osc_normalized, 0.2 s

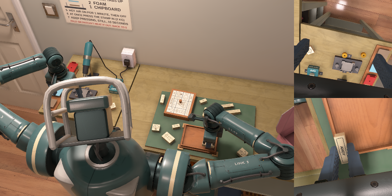R 348 -297 71, 0 0 -100, 100 0 0, 16. L 343 309 238, 0 0 -100, 0 100 0, 110. Base. Camera -354 -290 1183, 61 22 -77, 27 -96 -6

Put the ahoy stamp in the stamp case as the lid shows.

[0.005, -0.011, -0.012, 0.000, 0.000, 0.000, 0.82, 0.000, 0.000, 0.000, 0.000, 0.000, 0.000, -1.00, 0.000, 0.000, 0.000]
